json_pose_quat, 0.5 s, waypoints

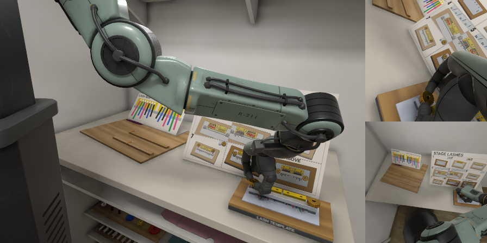R 138 -493 46, 4 1 -100, 99 11 4, 10, tips 22 36 129, 24 75 131, 8 54 76, -13 51 67. Base. Camera -353 -259 384, 94 -8 -32, -8 -100 3
{"arm": {"position": [0.138, -0.493, 0.046], "rotation": [0.012, 0.669, 0.743, 0.014], "gripper": 0.010, "thumb": [0.022, 0.036, 0.129], "index": [0.024, 0.075, 0.131], "middle": [0.008, 0.054, 0.076], "ring": [-0.013, 0.051, 0.067]}, "base": [0.000, 0.000, 0.000]}

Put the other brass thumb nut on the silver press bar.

{"arm": {"position": [0.138, -0.493, 0.042], "gripper": 0.000, "thumb": [0.022, 0.042, 0.126], "index": [0.025, 0.068, 0.127]}}
